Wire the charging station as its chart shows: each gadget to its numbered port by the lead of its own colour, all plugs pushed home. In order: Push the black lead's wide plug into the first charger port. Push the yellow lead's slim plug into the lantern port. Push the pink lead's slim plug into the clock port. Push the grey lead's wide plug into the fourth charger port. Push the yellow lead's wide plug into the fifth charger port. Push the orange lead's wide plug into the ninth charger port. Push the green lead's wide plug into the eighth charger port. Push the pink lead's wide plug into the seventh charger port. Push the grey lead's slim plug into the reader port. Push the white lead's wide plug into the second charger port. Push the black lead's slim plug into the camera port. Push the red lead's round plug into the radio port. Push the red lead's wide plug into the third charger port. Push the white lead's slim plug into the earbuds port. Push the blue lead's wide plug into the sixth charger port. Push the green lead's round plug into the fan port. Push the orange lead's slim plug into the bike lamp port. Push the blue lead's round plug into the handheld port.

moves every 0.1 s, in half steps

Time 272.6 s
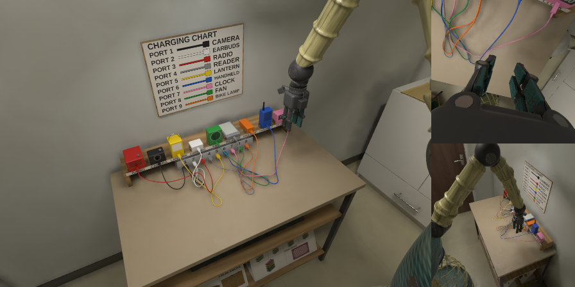C540 R569662463500600500591500541040e599498417

hold
hold
hold
hold
hold
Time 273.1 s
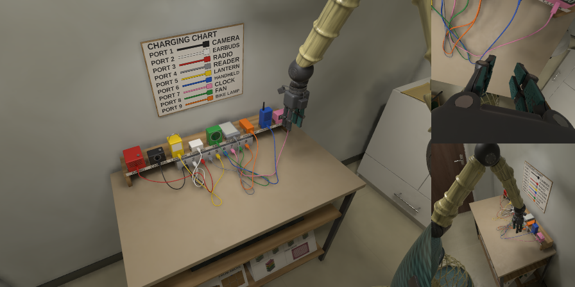C540 R569662463500600500591500541040e599498417

done
